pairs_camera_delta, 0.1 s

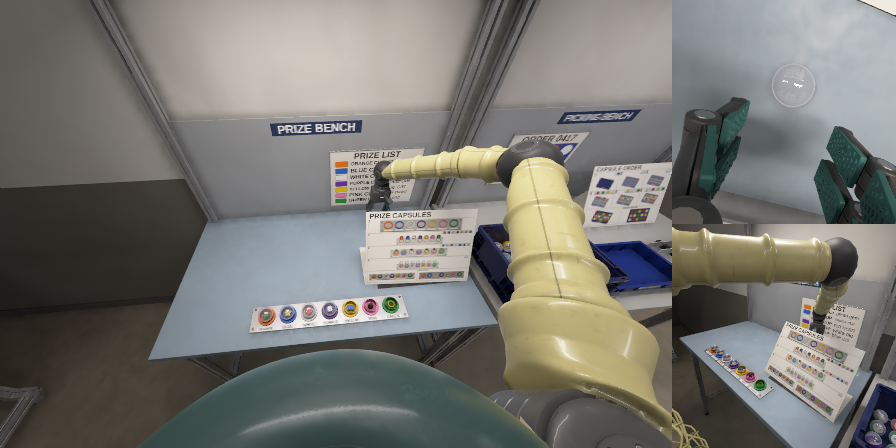R 197 -53 1080, 0 70 71, -100 7 -7, 66. Base. Camera 825, 0 -70 -72

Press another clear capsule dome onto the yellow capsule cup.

position x=+0 y=+0 z=+0 rotation rx=+0.1 ry=+0.1 rz=-0.1 | base forward=+0 left=+0 turn_left=+0.0
